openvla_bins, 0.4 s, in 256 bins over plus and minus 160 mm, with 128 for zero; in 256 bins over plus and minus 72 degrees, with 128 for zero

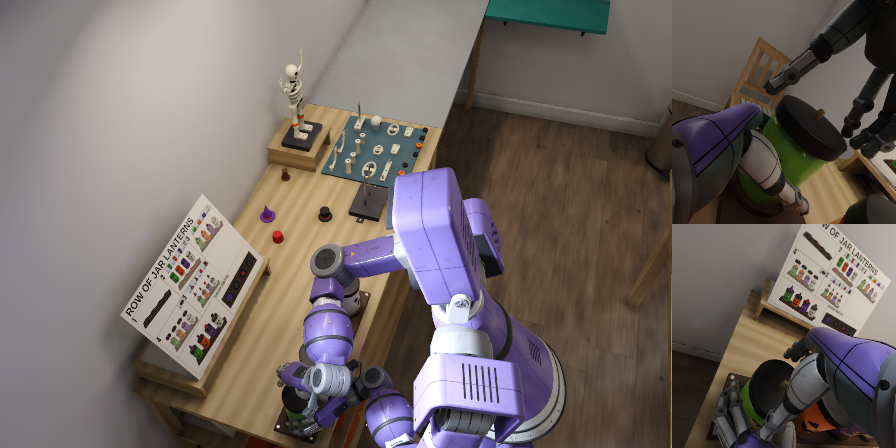R -98 431 1480, 2 64 77, -79 -46 40, 96, tips 15 -13 123, 21 101 126, 4 106 126, -13 106 121. L -100 481 1547, -85 2 53, 34 -74 58, 96, tips 15 9 124, 21 -103 125, 4 -103 125, -12 -104 121. Base. Camera 1552, -6 -64 -77

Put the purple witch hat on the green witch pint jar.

127 114 111 127 113 110 255 128 128 128 128 128 128 128 128 128 128 128 128 133 121 117 128 128 128 255 128 128 128 128 128 128 128 128 128 128 128 128 128 128 128
